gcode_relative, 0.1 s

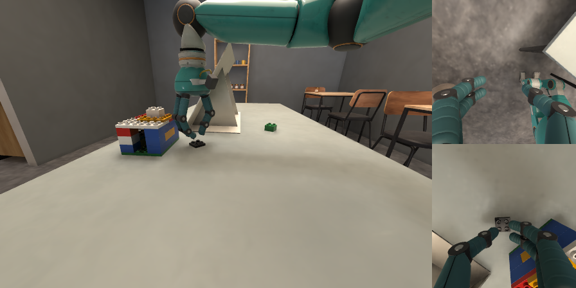R 560 -160 41, 0 -1 -100, -27 96 -1, 17, tips 0 -18 146, 12 16 147, -12 16 146. L 330 391 195, 0 0 -100, 0 -100 0, 60, tips 0 39 145, 12 -38 147, -12 -38 147. Base. Camera 171 -39 154, 85 -39 -35, -42 -91 0

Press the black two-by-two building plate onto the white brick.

T1 G91 G1 X0.1 Y0.9 Z-5.6 A0.0 B0.0 C0.0 S17.4
